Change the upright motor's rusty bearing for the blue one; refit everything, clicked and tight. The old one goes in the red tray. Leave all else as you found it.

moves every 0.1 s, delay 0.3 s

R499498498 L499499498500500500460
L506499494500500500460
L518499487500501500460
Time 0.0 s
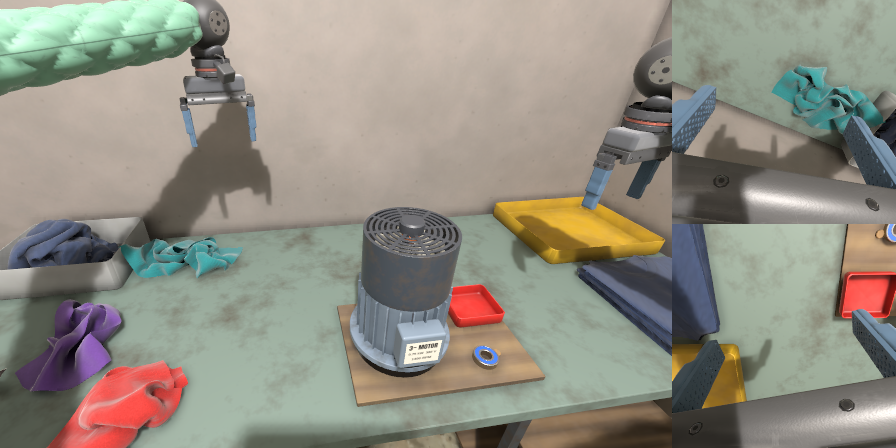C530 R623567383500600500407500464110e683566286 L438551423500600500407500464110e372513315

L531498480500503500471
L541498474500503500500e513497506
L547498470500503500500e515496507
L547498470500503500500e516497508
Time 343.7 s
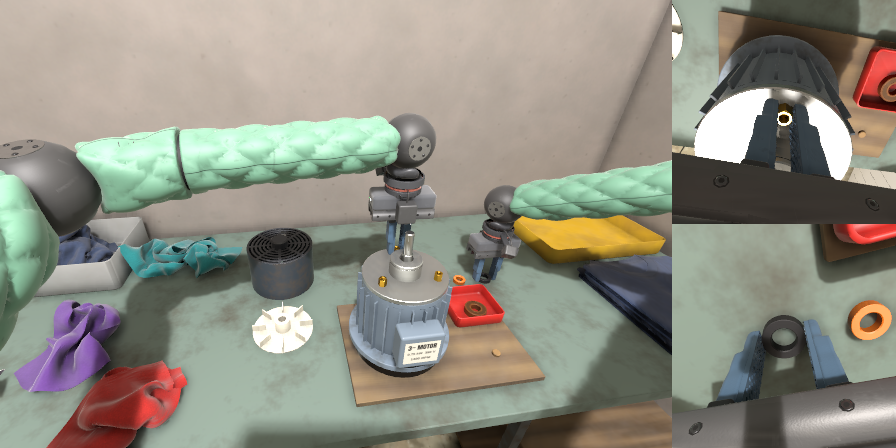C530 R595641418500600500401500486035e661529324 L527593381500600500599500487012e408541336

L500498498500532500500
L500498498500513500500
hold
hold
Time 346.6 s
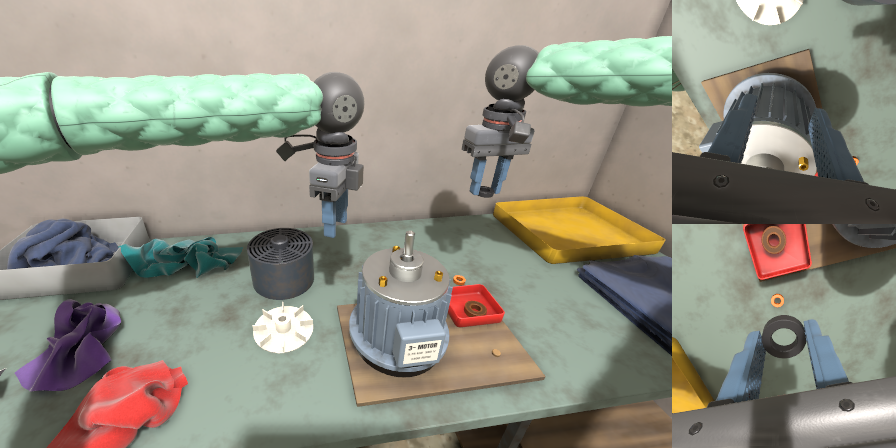C530 R569569398500600500401500486035e660504311 L495579379500600500517500599046e380520322

R455495465 L473513496500445500500e487496491
R455496464 L473518497500445500500e486498491
R457498465 L474525497500447500500e488502493
R460500468 L475534497500448500500e489506495
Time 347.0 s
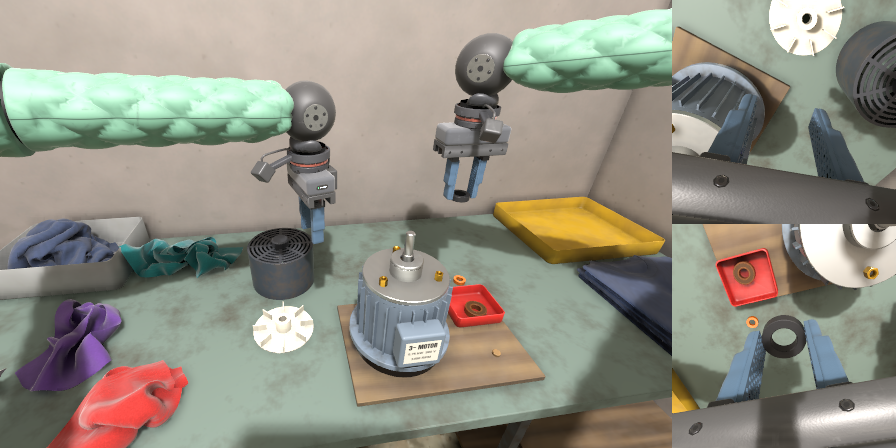C530 R550566383501600500401500486035e653492313 L484583378500600500440500580046e372516316

R470505476 L478543497500455500500e491513499
R481509484 L483549497500465500500e494518503
R492507493 L490551498500478500500e499524508
L495551498500487500500e500529510
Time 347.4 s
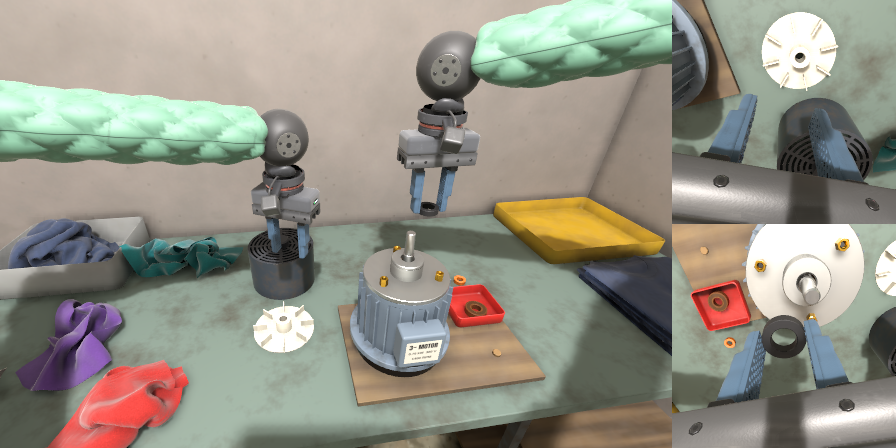C530 R533566370501600500401501486035e643482316 L473595377500600500401500516046e367517313

L498541498e503525510
R499498498 L499528498
L499514498
hold
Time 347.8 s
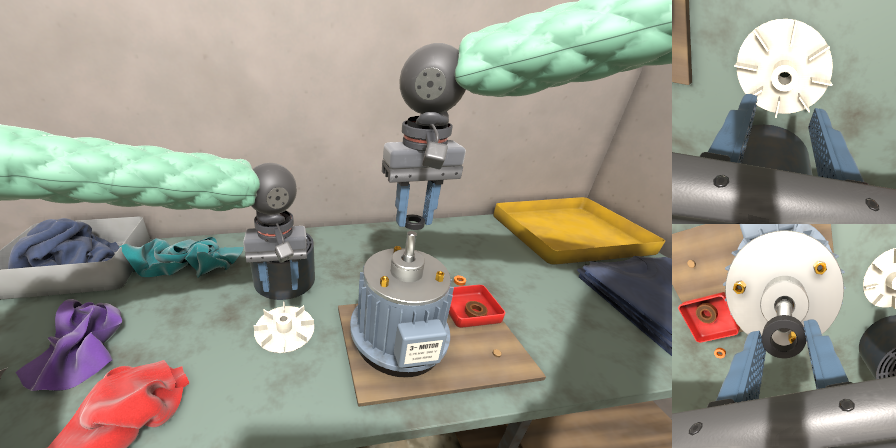C530 R530569367500600499401500486035e642482317 L470618377500600500401500486046e366526315

hold
hold
hold
hold
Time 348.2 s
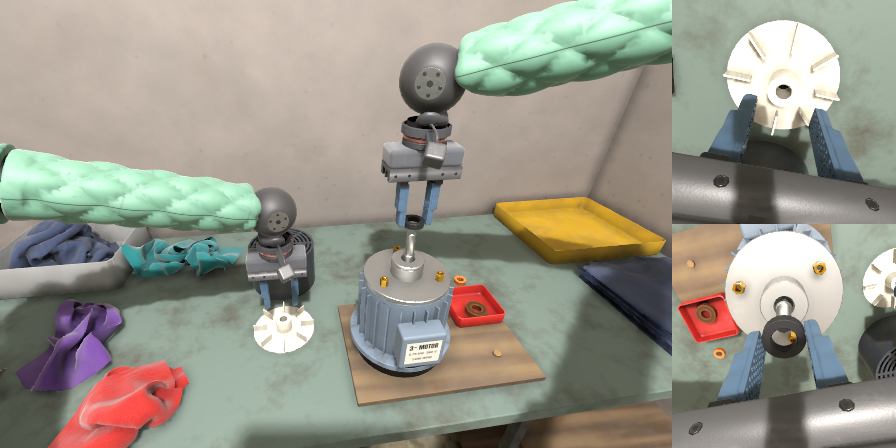C530 R530569367500600500401500486035e642481317 L469623377500600500401500486046e366528315

R499505499 L500507499
R499512499 L500516499
R499515499 L499525499
R499514499 L499526500e504518507
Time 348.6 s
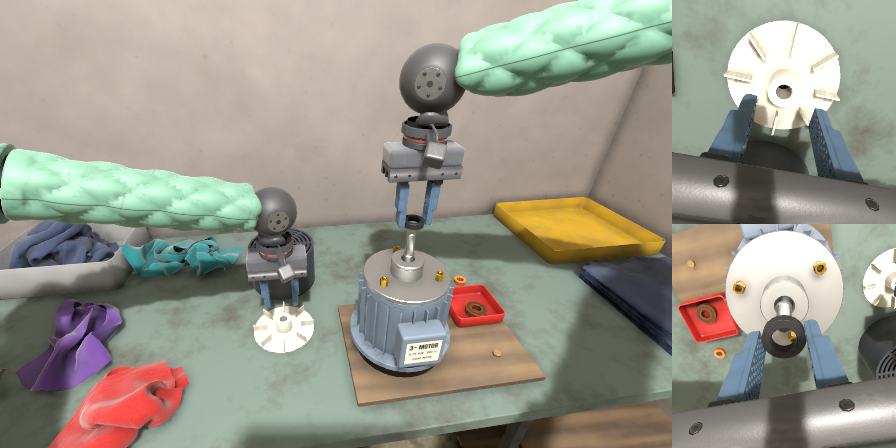C530 R530569367500600500401500486035e642482317 L469623377500600500401500486046e366529316

R499517498 L500522499e504514506
R500520497 L500513499
R500519498 L499505499
R500514498 L499500498
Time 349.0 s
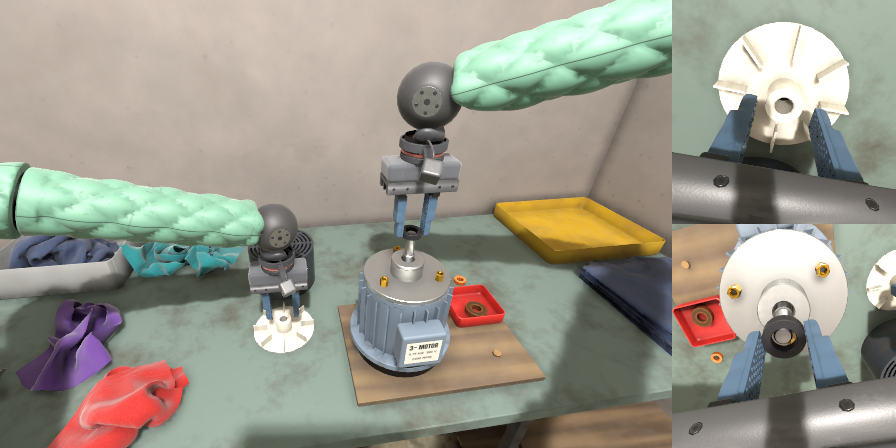C530 R530576367500600500401500486035e641483320 L470634377500600500401500486046e367534318

R499512499
R499510499
L500499499
R500501498
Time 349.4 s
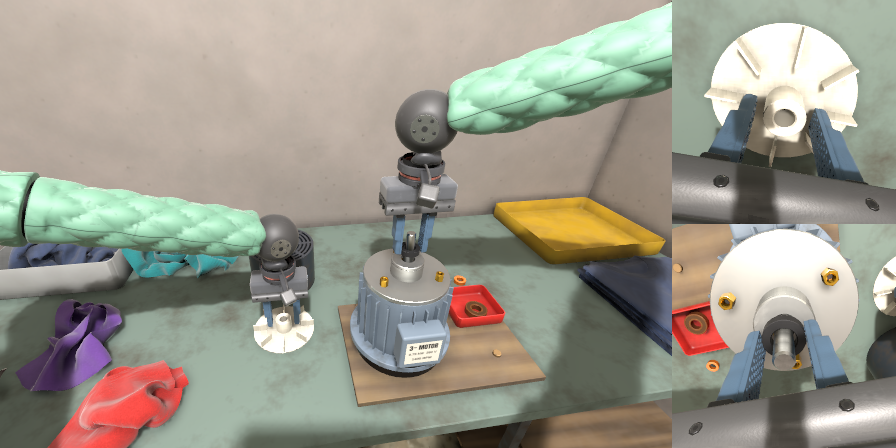C530 R530583367500600499401500486035e640484322 L469637377500600500401500486046e367535318

hold
L499498499500499500460
L499498499500499500460
L500498499500500500460
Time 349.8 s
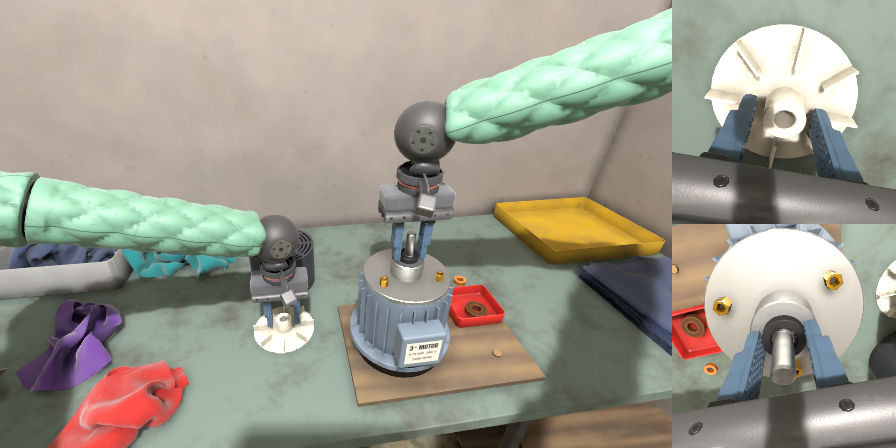C530 R530586367500600500401500486035e640485323 L470637377500600500401500486046e367535318

hold
hold
hold
R499500499501500500517
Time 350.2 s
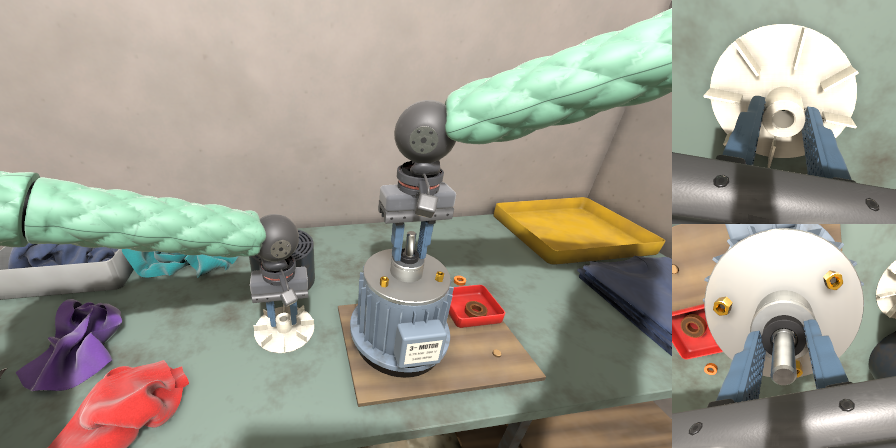C530 R530586367500600500401500486035e640485323 L470637377500600500401500486033e368535318

hold
hold
hold
R500491498e499503504 L499493499
R500478498e501500499 L499482498
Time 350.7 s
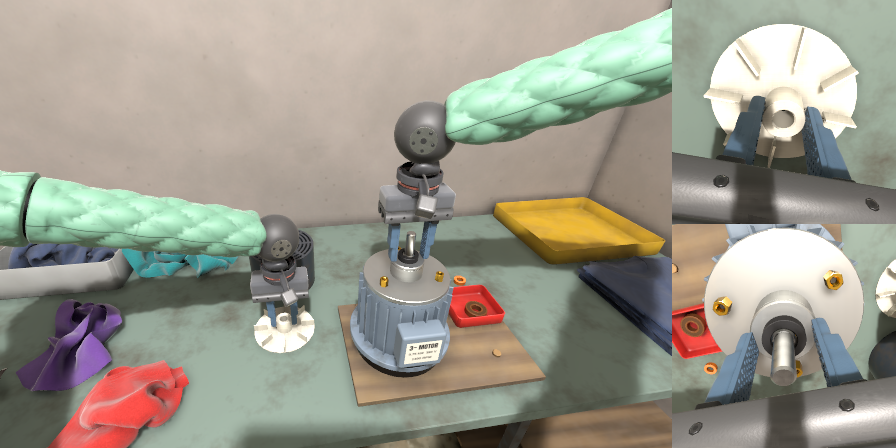C530 R530587367500600500401500486052e639484323 L470637377500600500401499486033e368535318

R500466498e501496494 L500467498
R499459497e500493492 L499455499
R501460500 L499447499
R506468505 L500444499e498477492
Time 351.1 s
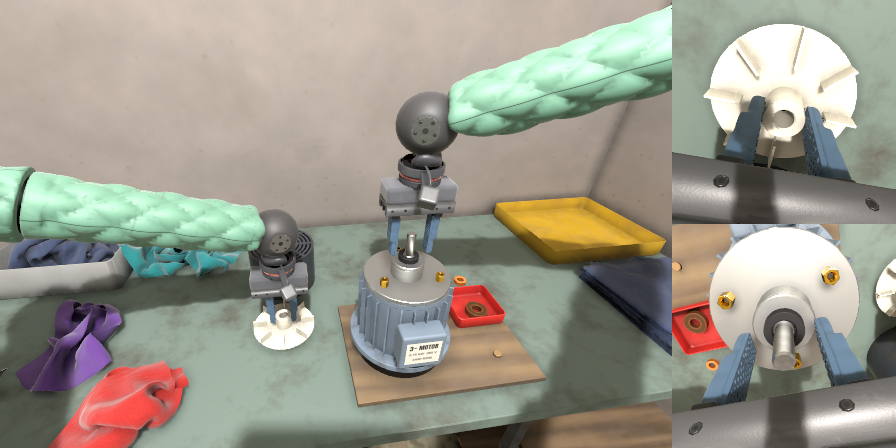C530 R530579367500600500401500486052e641484320 L470631376500600500401500486033e367532317

R516480515499500500494 L500446499e501477493
R527489527 L501444499500500500500e501476492
R535496535 L503444499e502478493
R539500537 L504444498e505478494
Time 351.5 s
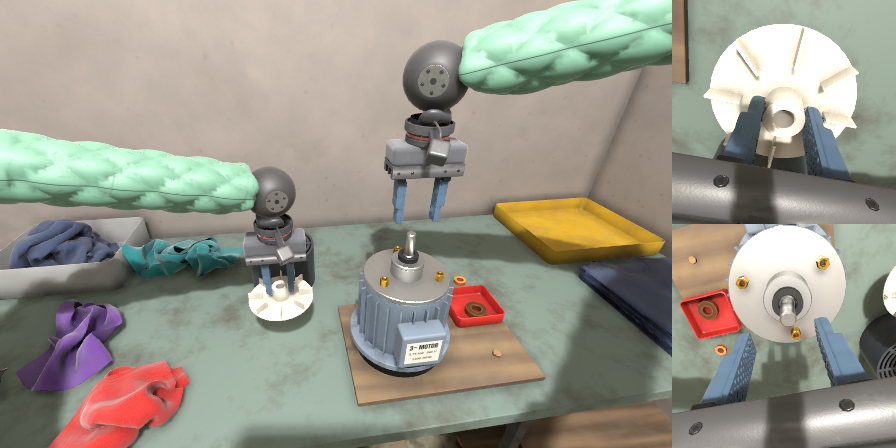C530 R534566371500600500401500486052e645484316 L470608377500600500401500486033e366520313

R539502537501500499500 L507445497e508478496
R538503536 L511446496e512479498
R537505536 L518449495e518480502
R537511536 L526454494e524482506
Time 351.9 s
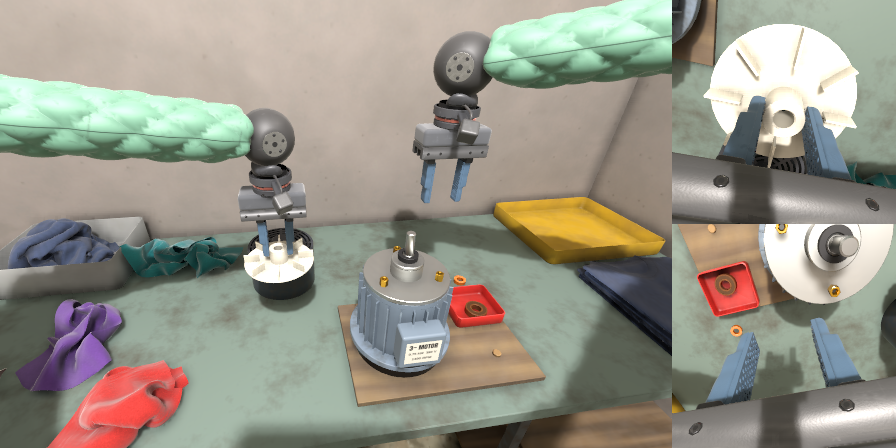C530 R549566386499600499401499486046e652494314 L471585376500600500401500486033e366509308

R536518535 L536464494e530485511
R534526533 L545476492e537488516
R529531528 L550487491e540493519
R524539523 L553492490e543496520
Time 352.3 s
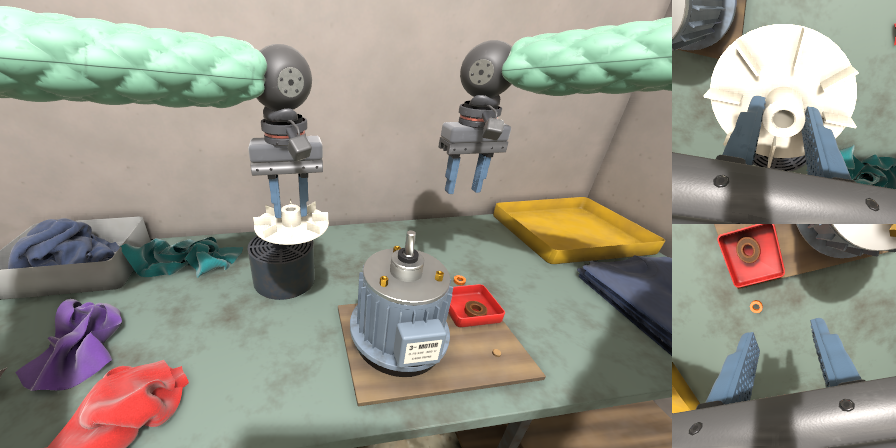C530 R565571403500600499401500486046e657502316 L483565375500600500401500486033e375499309

R518543517 L551495490e543498519
R514549513 L553495489e546498519
R509550508 L552496489e546500518
R505551504 L551497490e547502516
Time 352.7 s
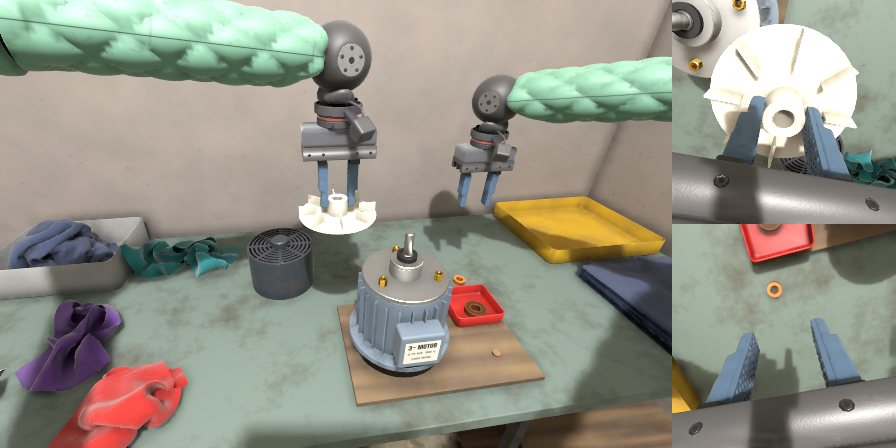C530 R575588413500600499401500486046e658509319 L504562371499600500401499486033e391494315

R503553501 L543502491e541505514
R501552499 L528507494e529508512
R499546498 L514508496e517509509
R498534499
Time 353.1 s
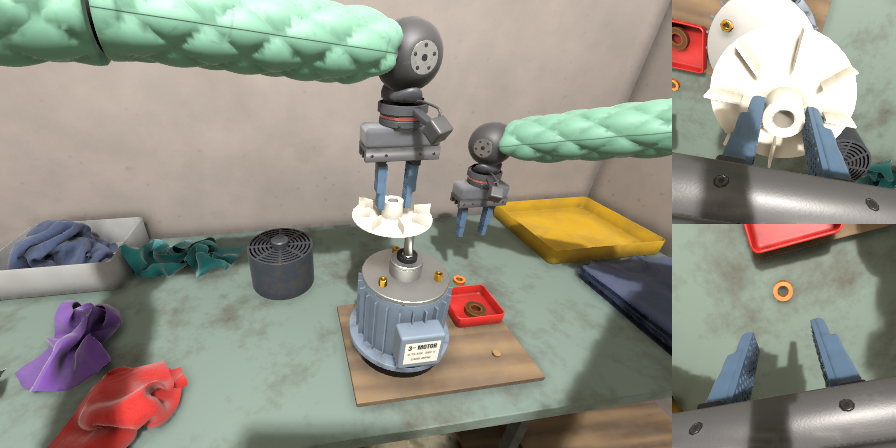C530 R578611416500600500401500486046e656515324 L525562368499600500401499486033e408493320

R499520498
R500506498
hold
hold
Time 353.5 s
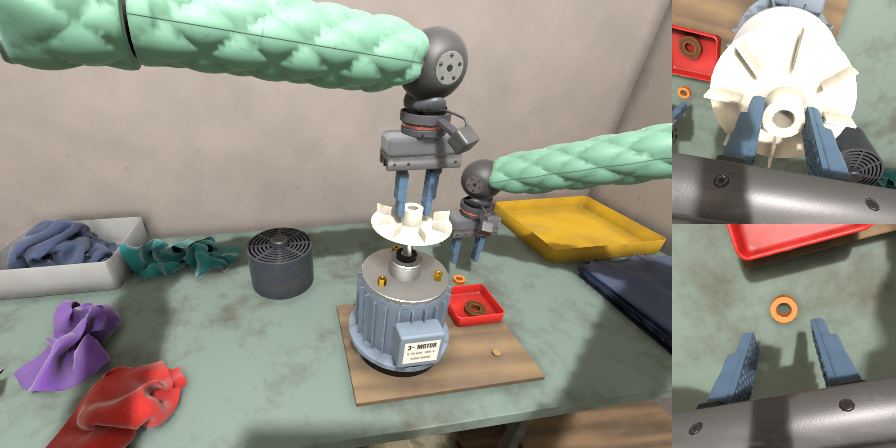C530 R578626416500600500401500486046e654518328 L529564367500600500401500486033e411493321

hold
hold
hold
L498499499
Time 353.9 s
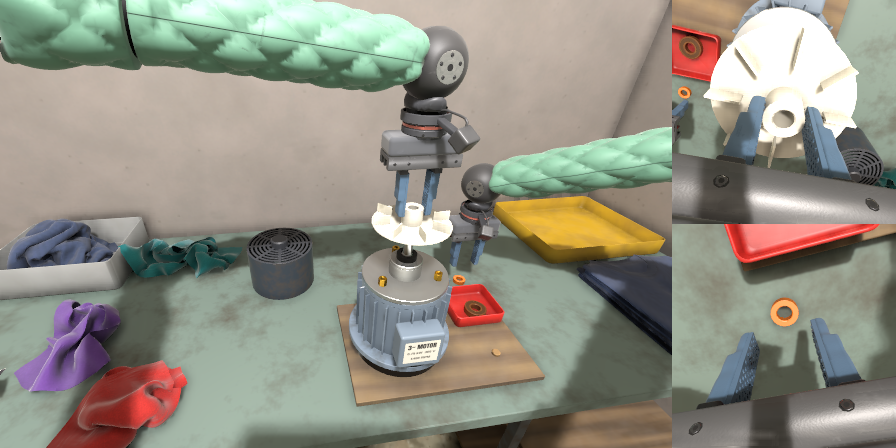C530 R578627416500600500401500486046e654519329 L529564367500600500401500486033e412493321

hold
hold
hold
R499507498 L500504498
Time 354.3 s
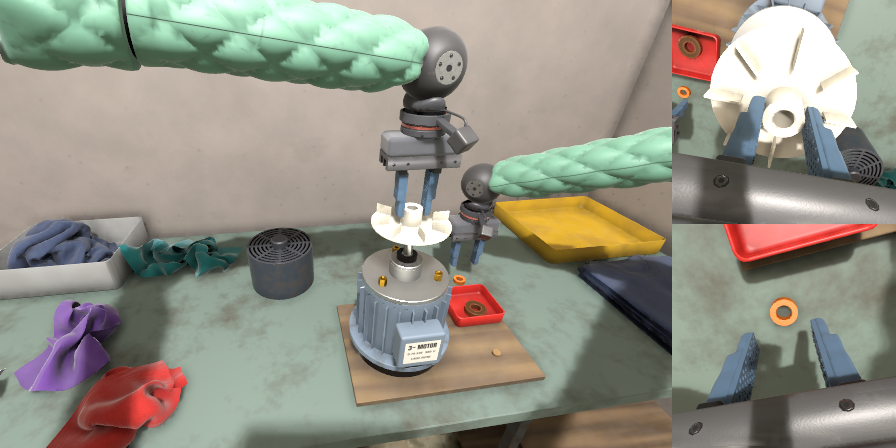C530 R578627416500600500401500486046e654519329 L529564367500600500401500486033e411493321

R499516498 L500511498
R500523499 L499513499
R500525499 L499511499
R500522498 L499514498
R500514498 L499520499501500500500
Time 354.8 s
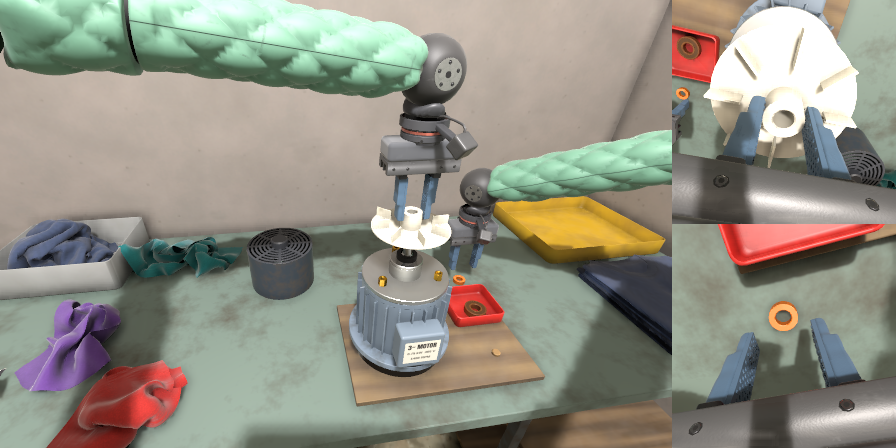C530 R578632416500600500401500486046e653520331 L529568367500600500401500486033e411496323

R500506498 L499519499e506512508
L499516499e506510507
L498513499e506510506
L499512499
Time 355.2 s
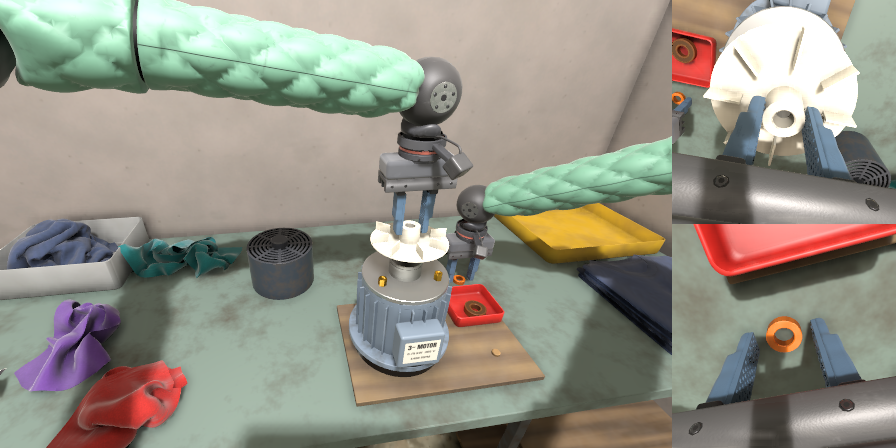C530 R578641416500600500401500486046e651521334 L529575367500600500401500486033e411499324

L499511499
R499498500500500500460 L499515499
R499499500500500500460
R500499500500500500460
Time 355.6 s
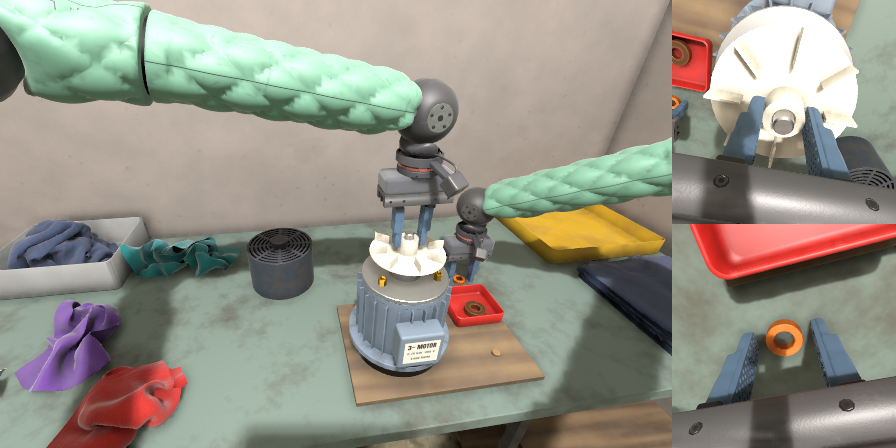C530 R578641416500600500401500486046e651521334 L529579367500600500401500486033e412500325

R500498499500500500463 L498514499
R500498499
hold
hold
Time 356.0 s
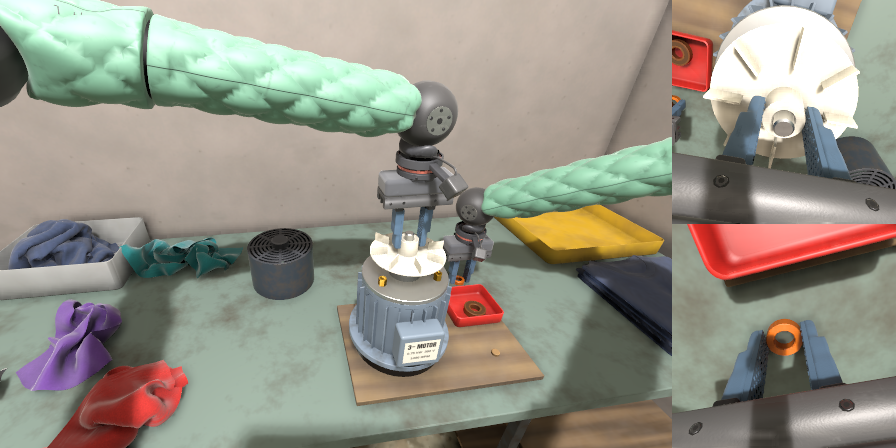C530 R578641417500600500401500486029e651522335 L529580368500600500401501486033e412501326

hold
L498508499
L498503499
L498499499
L498496499
L498495499
hold
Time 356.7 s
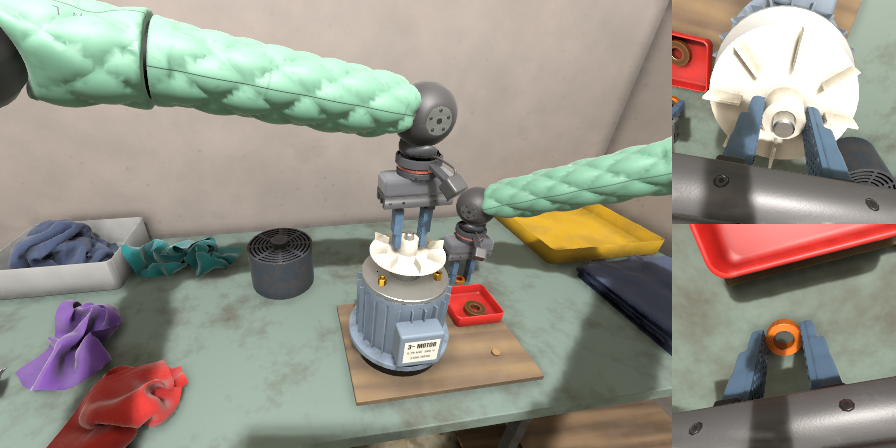C530 R578641417500600500401500486029e651521335 L529580368500600500401500486033e411501326

hold
L498495499500500500513
hold
hold
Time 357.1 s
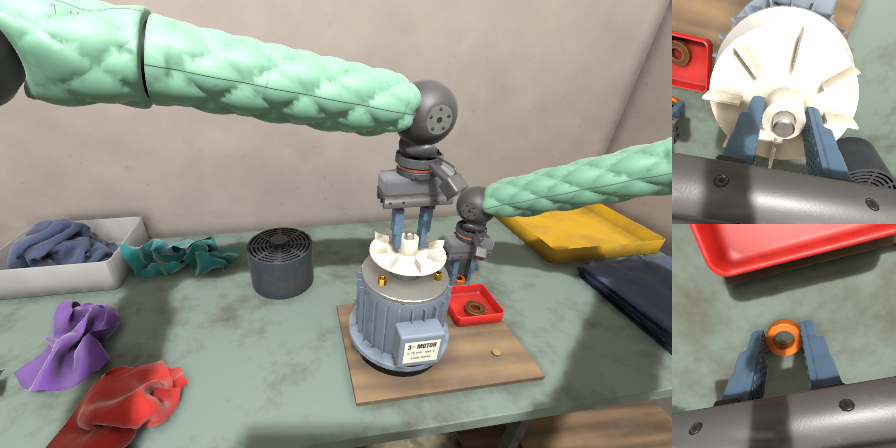C530 R578641416500600500401500486029e651521334 L529580367500600500401500486033e411501325

hold
L500498498
hold
R501492499 L501492498
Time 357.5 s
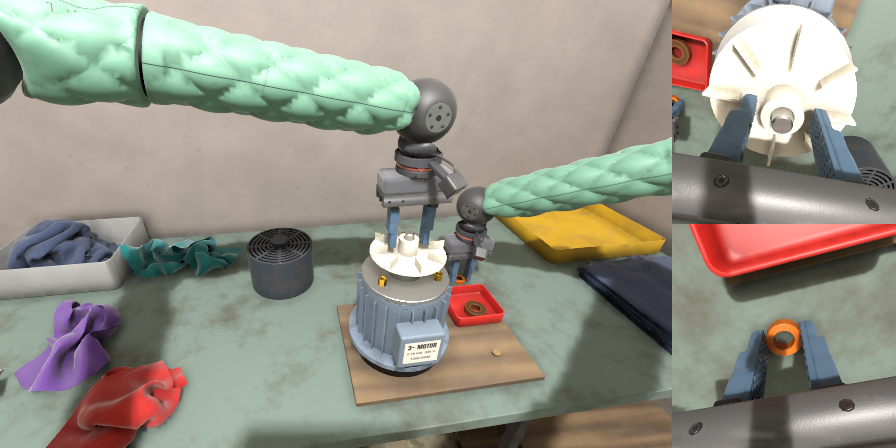C530 R578641416500600500401500486029e651521333 L529579367500600500401500486046e411500325

R500481499 L500479498e506494499
R499467498 L497470500
R499454497 L493469502
R499446498 L484476509500500500516
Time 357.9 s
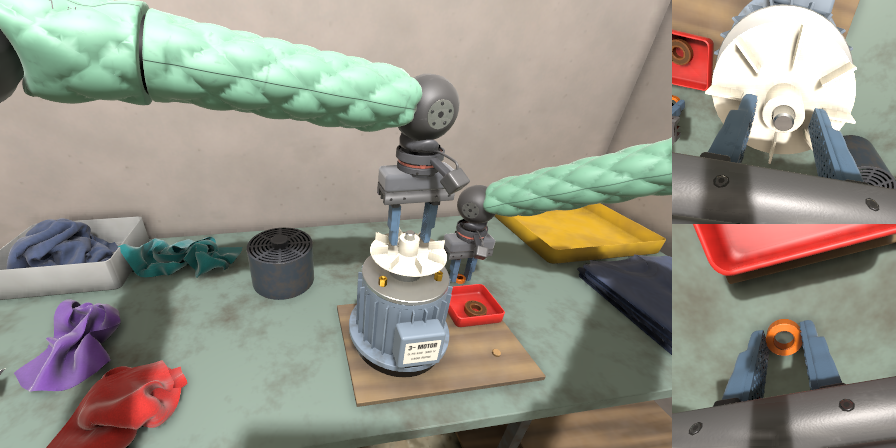C530 R578638416500600500401500486029e652521332 L529575367500600500401500486046e411498324

R499443499 L472484520
R499443499 L461493529e483510500
R498443498 L456499534e481513501
R496442495 L454501534e481515502
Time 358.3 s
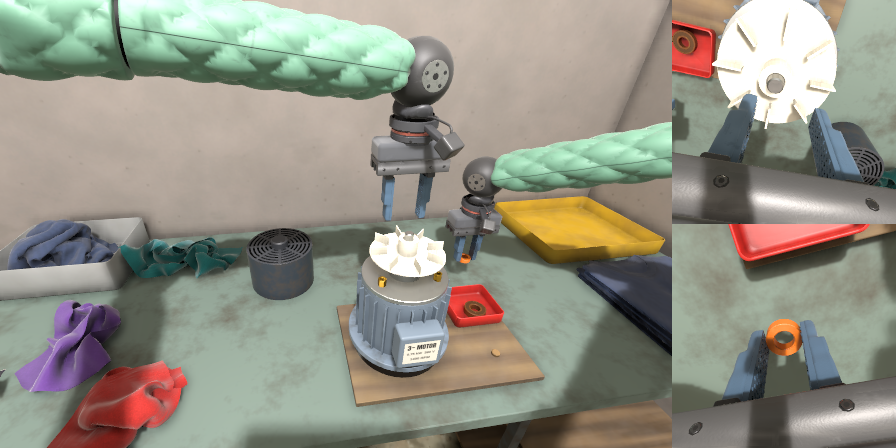C530 R578617416500600500401500486029e656517326 L523566372500600500401500486052e406496322

R493444491 L455502533e483515502
R488447485 L456503533
R483448481 L455504534
R477454476 L455507533e488518504
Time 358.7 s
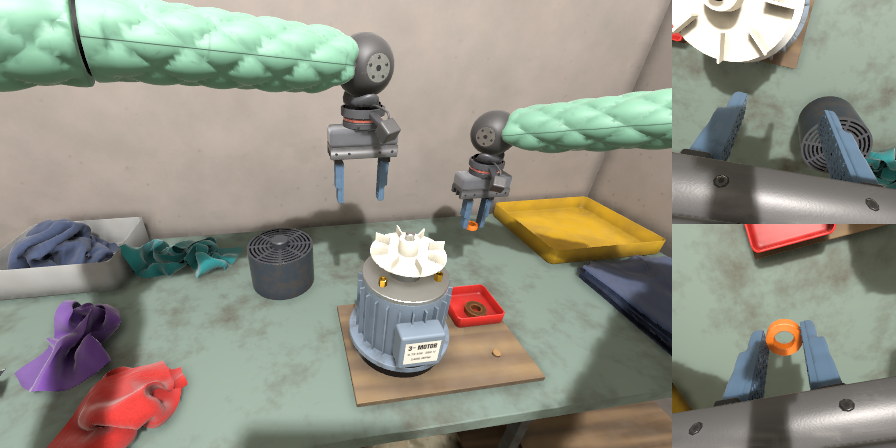C530 R577594414500600500401500486029e658511320 L504566387501600499401500486062e396500320

R471460471 L454509533e490517504
R467467466 L456512533e492519505
R465474464 L457516532
R463482462 L460523530
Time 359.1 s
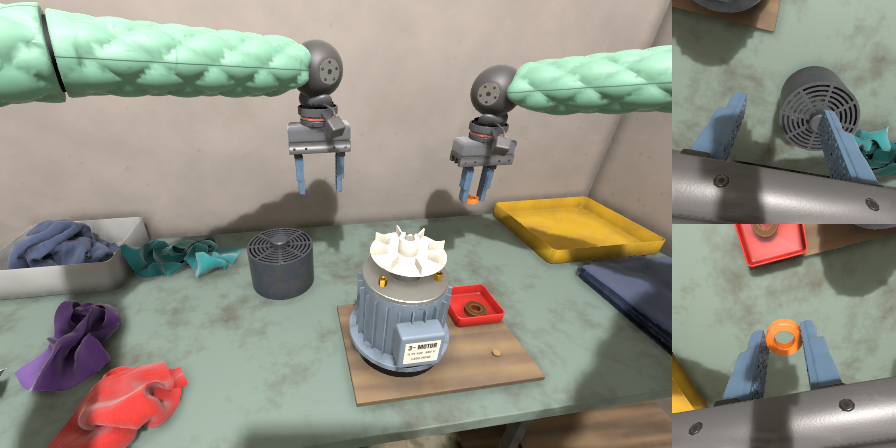C530 R568575405500600500401500486029e657503316 L485569402500600499401500486062e388505319

R462489461 L464529526
R461493460 L471537521e499527510
R461494460 L480545514e502528511
R460496459 L489545507e503527510
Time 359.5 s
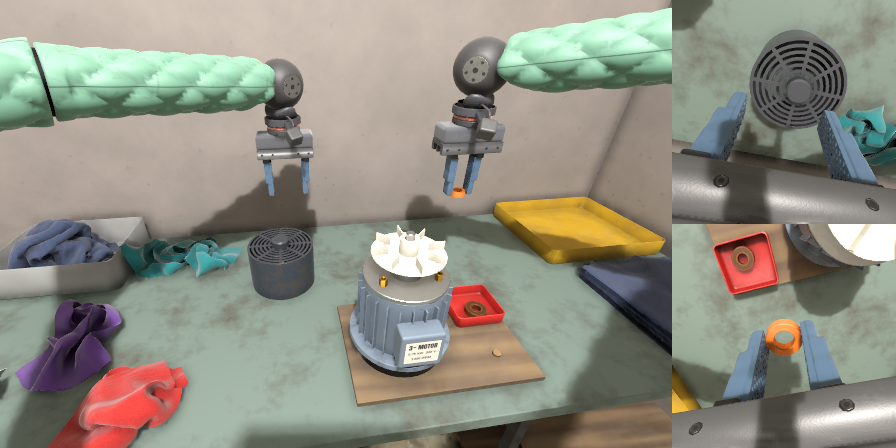C530 R554567392500600500401501486029e654496314 L470578414500600499401500486062e384512320

R461499460 L496536501
R467502466 L499521499
R477507476 L500509498
R488508487e490500513
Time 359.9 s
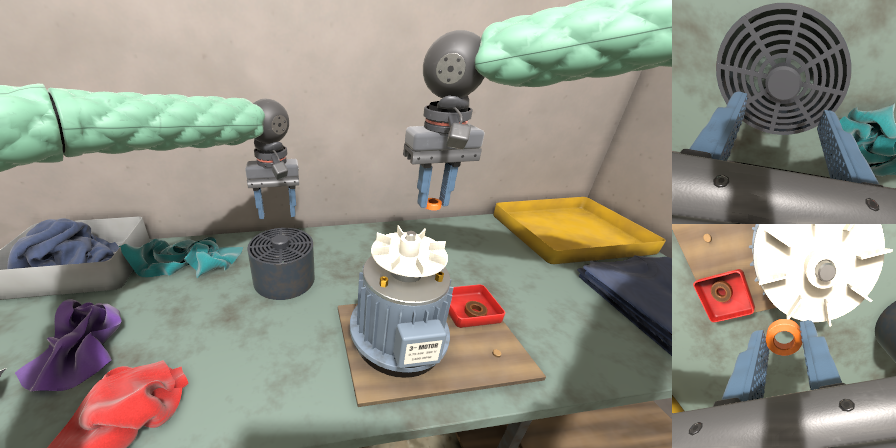C530 R538565375501600500401501486029e648487314 L463596419500600499401500486062e382522322

hold
hold
R499499499
hold
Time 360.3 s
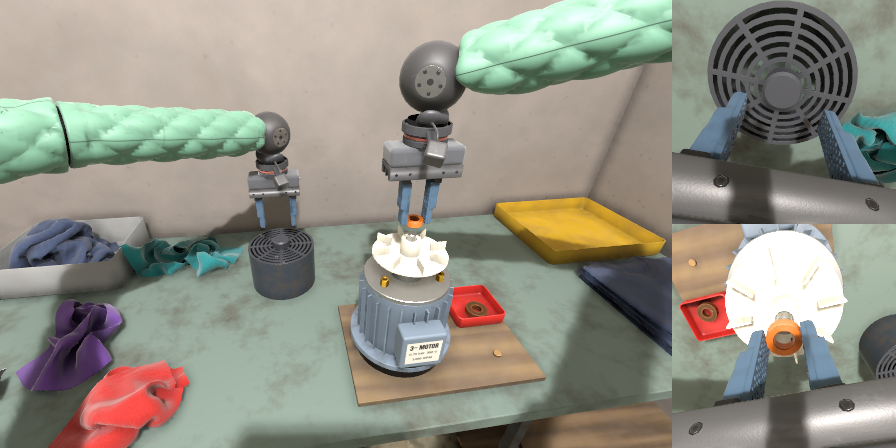C530 R530569367500600500401500486029e642482317 L463600419500600500401500486062e382525324

hold
hold
R499498498 L500498498
hold
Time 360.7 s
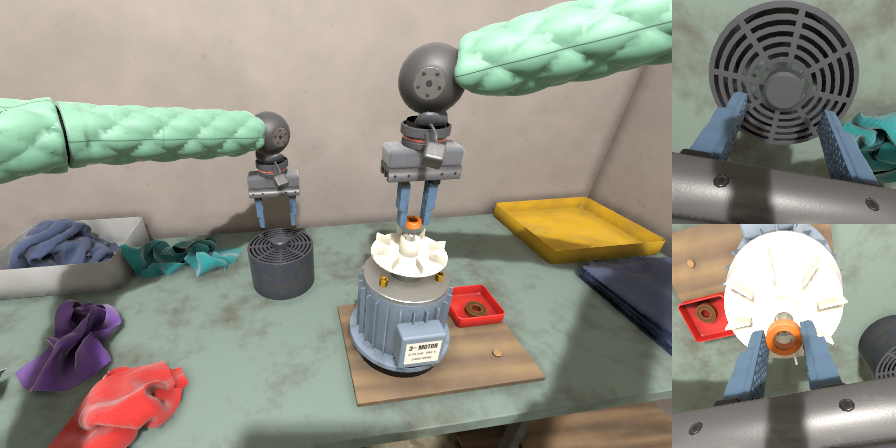C530 R530569367500600500401500486029e642482317 L463600419500600500401500486062e381525323

hold
hold
hold
R500505498 L499507498
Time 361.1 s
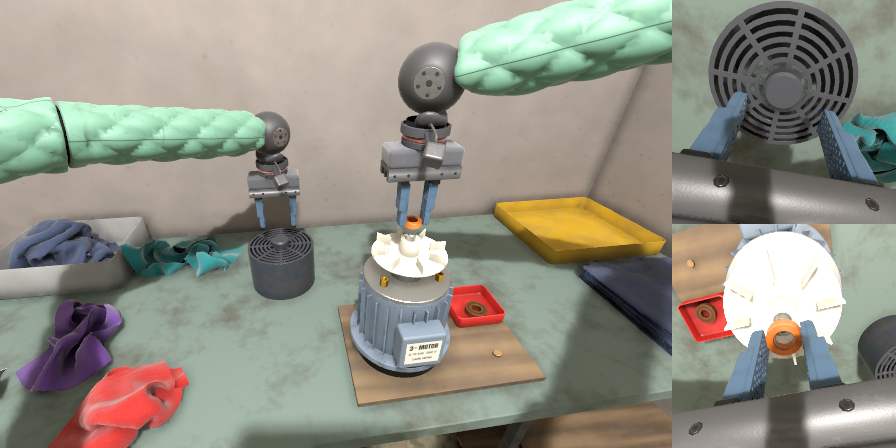C530 R530569367500600500401500486029e642482317 L463600419500600500401500486062e381525323

R500512498 L500516499
R500514499 L500524499
R499512499 L500527499e507518508
R499511499 L499522498
R499510498 L499513498
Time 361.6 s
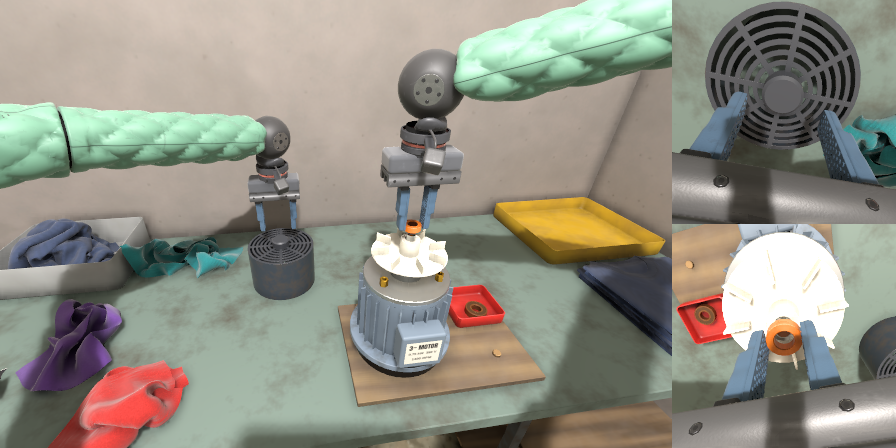C530 R530572367500600500401500486029e641482318 L463605420500600500401500486062e381529325

R499511498 L499506498
R499515498
R499515498
hold
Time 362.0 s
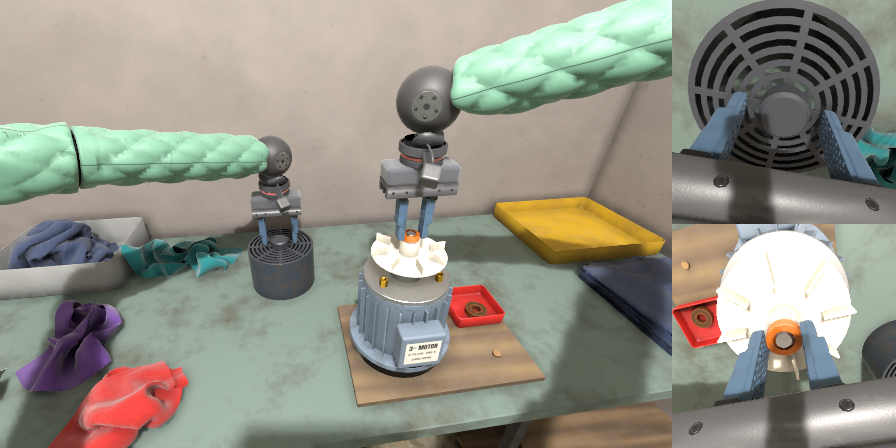C530 R530576367500600501401500486029e641483320 L463614419500600500401500486062e381532325

hold
L499498500500500500460
L499498499500500500460
L499498499500500500460
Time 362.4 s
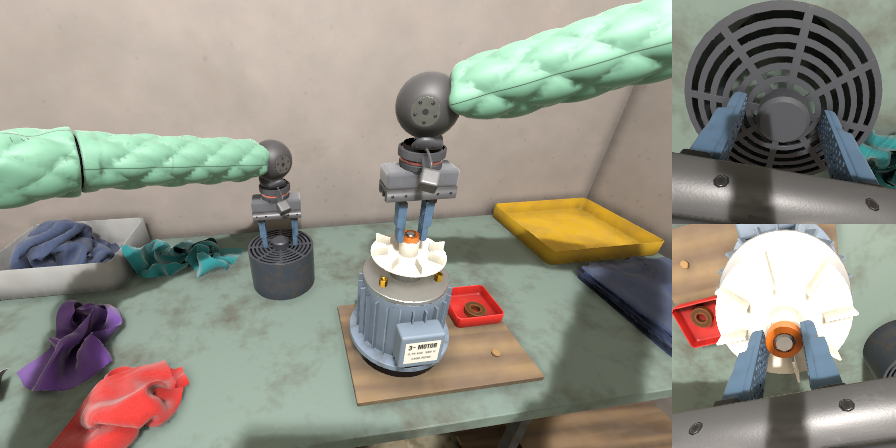C530 R530577368500600501401501486029e640483321 L463614420500600500401500486062e382533326

L499498499500500500460
hold
hold
hold
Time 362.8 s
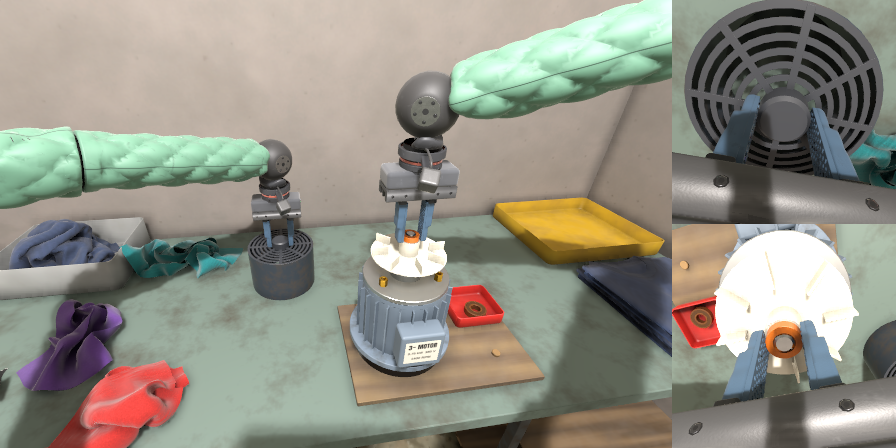C530 R530577368500600501401500486029e640483321 L463614420500600500401500486041e382533326

hold
L500498500
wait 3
R499507498
R499503498
R499499498
R499496498
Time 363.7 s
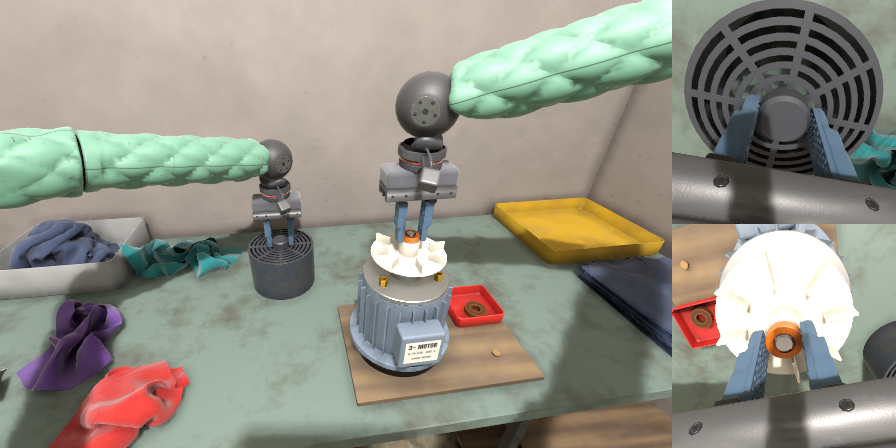C530 R530577368500600501401500486029e641483320 L463614420500600500401500486041e382533326

R498495498
hold
hold
R499495498500500500517
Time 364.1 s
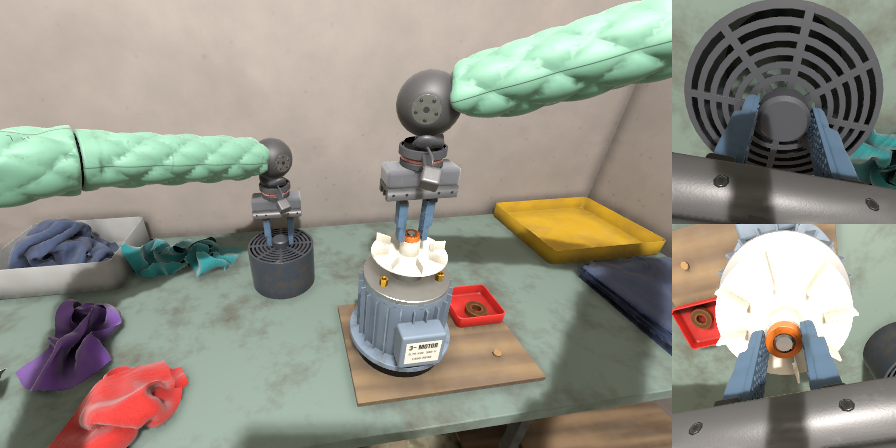C530 R530576367500600500401500486029e641483319 L463614420500600500401500486041e382532325

hold
hold
hold
R500493499 L500491499
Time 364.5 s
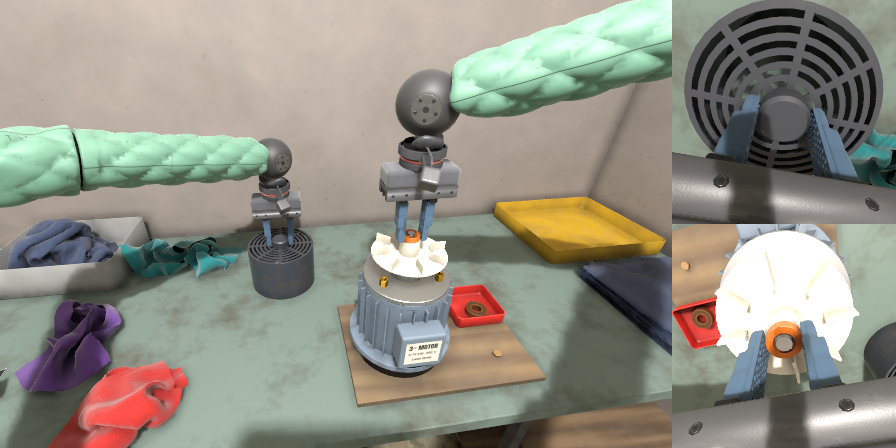C530 R530576367501600500401501486046e641482319 L463614419500600500401500486041e381532325

R499482499 L500480499
R502476501 L500465499
R507477507 L499451498e507482499
R516482517 L499442498e508477497
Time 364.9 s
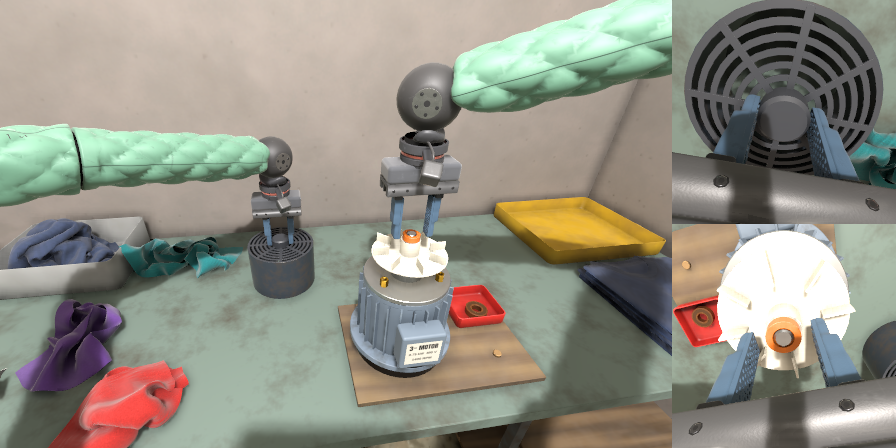C530 R530572367500600500401500486046e641482317 L463611419500600500401500486041e382531324

R525490529 L500439499e509477497
R532497537 L502441499e511479498
R534502540 L502442498e511479498
R534503540 L504442494e512479498
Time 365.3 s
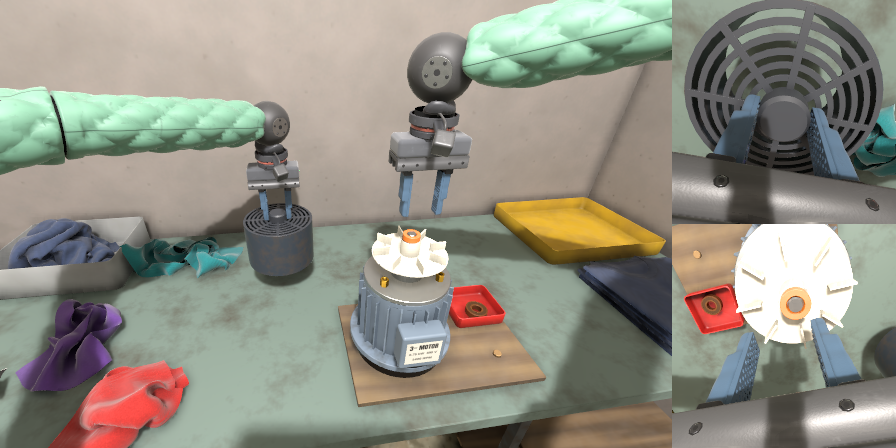C530 R536565375500600500401500486046e646485315 L463589420500600500401500486041e382520322

R533502538 L507443491e514479498
R534502539 L513443486e516479498
R534502538 L520447481e517481499
R533502538 L526454477e518482499
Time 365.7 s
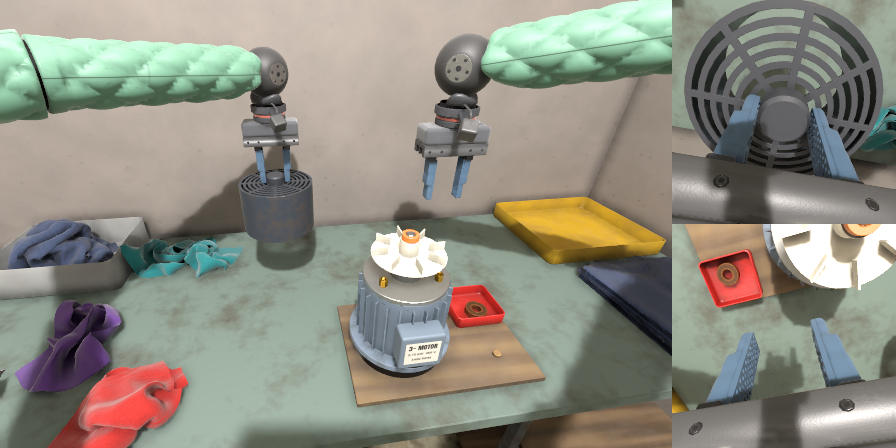C530 R551567392500600499401500486046e651493315 L465565418500600500401500486041e384508318

R532503538 L532461474e520483500
R527503531 L536470470e520485501
R518503521 L540477467e521487502
R510506511 L542484464e521490503
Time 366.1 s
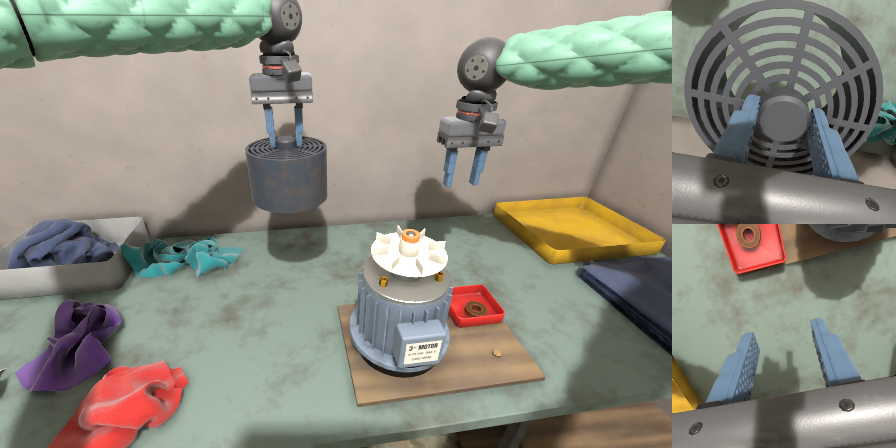C530 R563568407500600499401500486046e653497317 L474548410500600500401500486041e388500316

R503512503 L543489463e522492504
R500512499 L543493464e524493505
L543495464e525494505
L544495463500500500500e526495506
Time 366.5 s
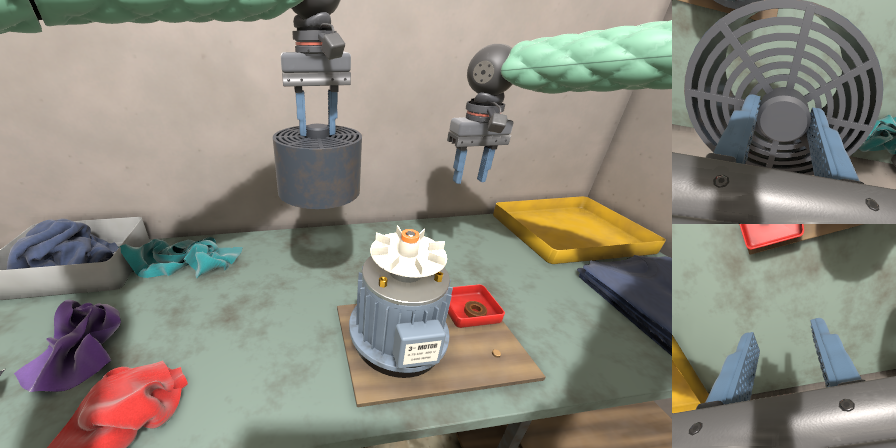C530 R570572415500600500401500486046e652500319 L494539395500600500401500486041e395491314

R499498498 L544494463e528494505
L542495464e529494505
L543498464e531496506
L535501471e527499506
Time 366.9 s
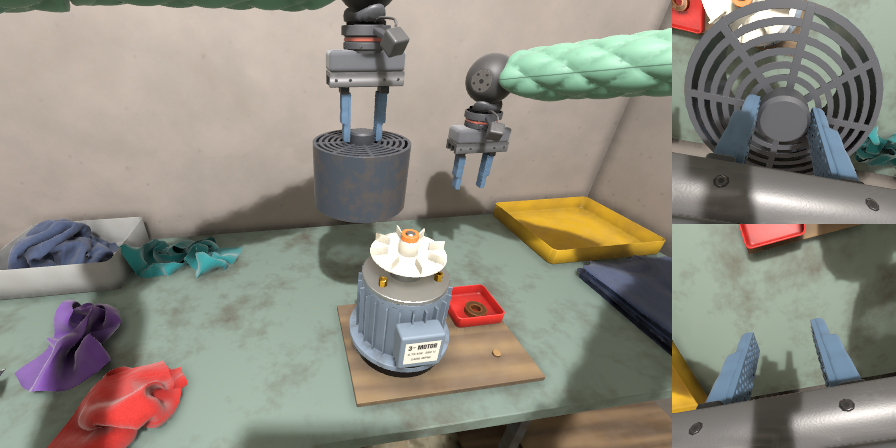C530 R570574416500600500401500486046e652501320 L513538380500600500401500486041e404485314

L524507479e520503507
L512508488
hold
L499499498
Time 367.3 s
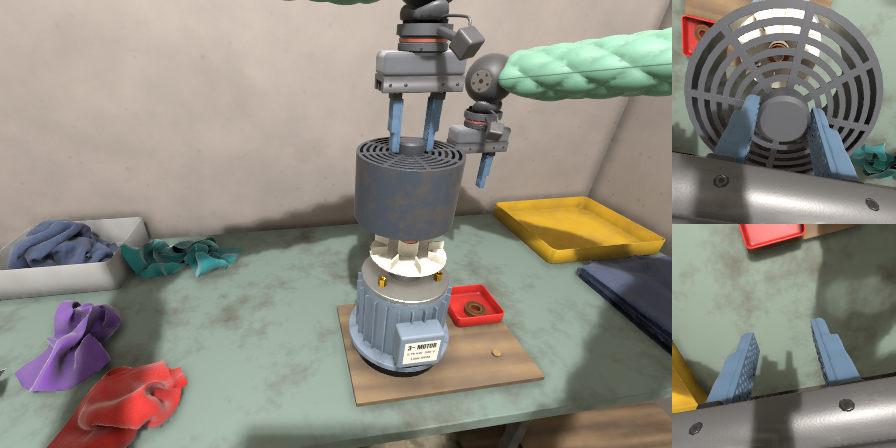C530 R570574416500600500401500486046e652500320 L527539369500600500401500486041e411482315

hold
hold
hold
hold
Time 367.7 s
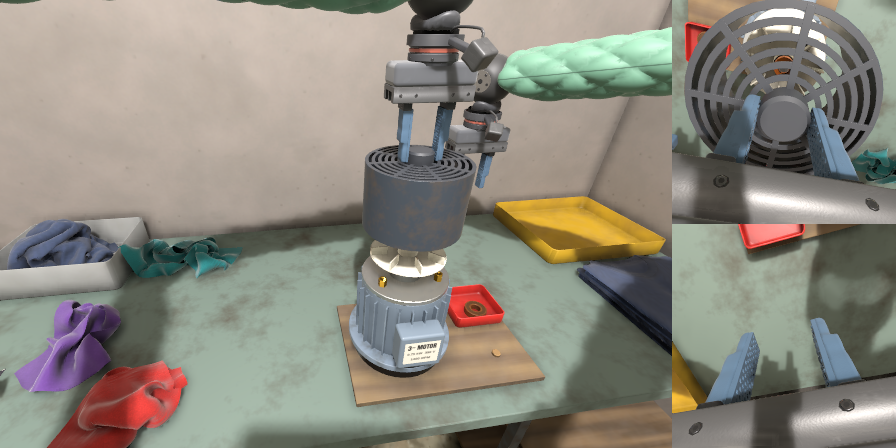C530 R570574416500600500401500486046e652500320 L529541367500600500401500486041e413483315

R500498498 L500498498
R500498498
hold
hold
L499510497
